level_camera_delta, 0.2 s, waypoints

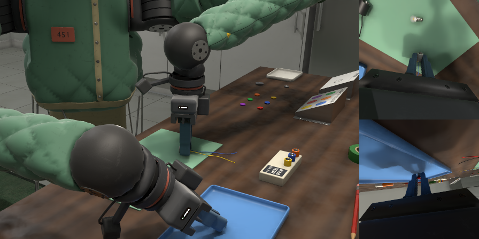R 56 376 547, 67 64 37, -48 0 88, 10. L 17 383 808, 0 100 0, 13 0 99, 13. Camera 400, 0 37 93, 100 -1 0

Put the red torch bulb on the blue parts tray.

R500501500500500500497 L500500500500500500487
